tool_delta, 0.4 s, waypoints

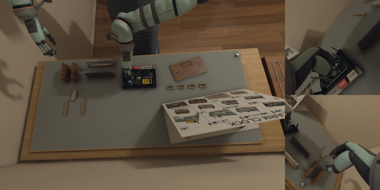R -381 455 327, 0 100 0, 14 0 -99, 32, tips 13 17 105, 18 61 106, 3 62 105. L -96 601 297, 3 100 5, -3 -5 100, 21, tips 13 -23 105, 18 -56 106, 3 -56 105. Base. Camera 682, -5 96 26, 100 5 0

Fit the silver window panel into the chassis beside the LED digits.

R512498485500500500489t500506500i499494500m500494500 L495502475500500500499t500500500i500499500m500500500 B500500500
